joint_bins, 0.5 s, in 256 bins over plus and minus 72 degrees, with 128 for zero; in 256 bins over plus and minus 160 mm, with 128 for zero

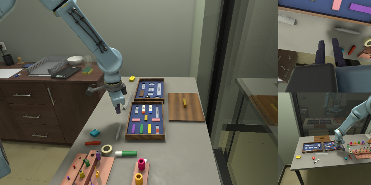R joints 5 48 -10 103 7 34 -10, 567 -109 71, 1 0 -100, -41 -91 0, 17. Torso joints 506. Camera 241 -637 486, 56 66 -50, 74 -67 -6

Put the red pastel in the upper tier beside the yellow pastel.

140 117 131 164 148 99 138 59 128
